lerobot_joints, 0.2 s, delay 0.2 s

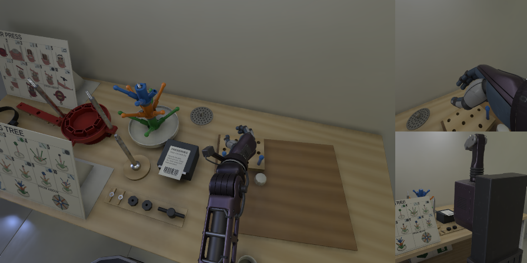R joints 49 63 -43 77 48 -25 79, 653 -414 217, 68 45 -58, 67 -70 25, 26, tips 13 20 105, 20 59 105, 5 59 105, -8 34 55, -18 32 50. Torso joints 651. Base. Camera 296 -441 747, 53 20 -83, 29 -95 -5
{"j1.pos": 48.7, "j2.pos": 63.2, "j3.pos": -42.6, "j4.pos": 77.4, "j5.pos": 48.1, "j6.pos": -25.1, "j7.pos": 79.0, "grip.pos": 32, "thumb_x.pos": 12.8, "thumb_y.pos": 20.3, "thumb_z.pos": 104.9, "index_x.pos": 19.8, "index_y.pos": 58.5, "index_z.pos": 104.8, "middle_x.pos": 5.0, "middle_y.pos": 58.8, "middle_z.pos": 105.2, "ring_x.pos": -8.0, "ring_y.pos": 33.8, "ring_z.pos": 55.0, "little_x.pos": -17.7, "little_y.pos": 32.4, "little_z.pos": 50.1, "t1.pos": 651.2, "forward.pos": 0.0, "left.pos": 0.0, "turn_left.pos": 0.0}

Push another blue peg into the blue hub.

{"j1.pos": 32.8, "j2.pos": 54.4, "j3.pos": -28.0, "j4.pos": 73.9, "j5.pos": 36.3, "j6.pos": -13.8, "j7.pos": 94.7, "grip.pos": 32, "thumb_x.pos": 13.0, "thumb_y.pos": 20.2, "thumb_z.pos": 104.1, "index_x.pos": 19.8, "index_y.pos": 59.3, "index_z.pos": 104.8, "middle_x.pos": 5.0, "middle_y.pos": 58.7, "middle_z.pos": 105.1, "ring_x.pos": -8.0, "ring_y.pos": 34.0, "ring_z.pos": 55.0, "little_x.pos": -17.5, "little_y.pos": 32.3, "little_z.pos": 50.1, "t1.pos": 651.2, "forward.pos": -0.1, "left.pos": -0.2, "turn_left.pos": 0.0}
